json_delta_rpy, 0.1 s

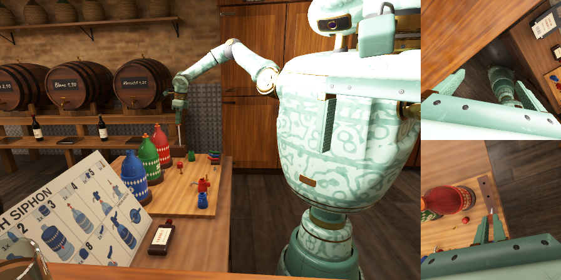R 235 -718 216, 12 -12 -99, -70 -72 0, 11. L 464 282 409, 0 0 -100, 0 -100 0, 110. Base. Camera 775 401 531, -52 -79 -33, -83 56 -4

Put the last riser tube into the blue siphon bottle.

{"right": {"position": {"x": 0.1, "y": 0.0, "z": 6.0}, "grip": 0.08}}
